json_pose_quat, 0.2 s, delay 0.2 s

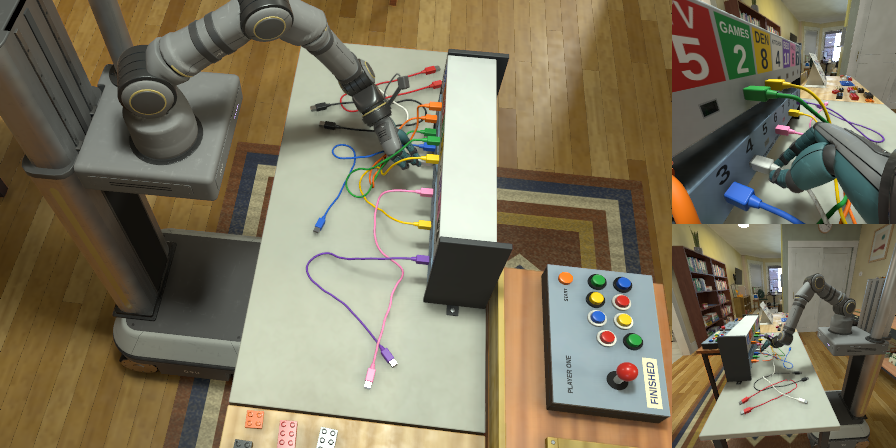R 564 63 87, 73 -1 -69, -1 -100 1, 0, tips 11 31 104, 13 46 106, 6 37 61. Base. Camera 491 -824 1262, -6 51 -86, 99 12 0
{"arm": {"position": [0.564, 0.063, 0.087], "rotation": [0.004, 0.918, -0.001, 0.397], "gripper": 0.000, "thumb": [0.011, 0.031, 0.104], "index": [0.013, 0.046, 0.106], "middle": [0.006, 0.037, 0.061]}, "base": [0.000, 0.000, 0.000]}

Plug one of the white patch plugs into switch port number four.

{"arm": {"position": [0.577, 0.067, 0.088], "rotation": [0.003, 0.917, -0.001, 0.398], "gripper": 0.001, "thumb": [0.015, 0.049, 0.098], "index": [0.017, 0.025, 0.097], "middle": [0.006, 0.037, 0.057]}}
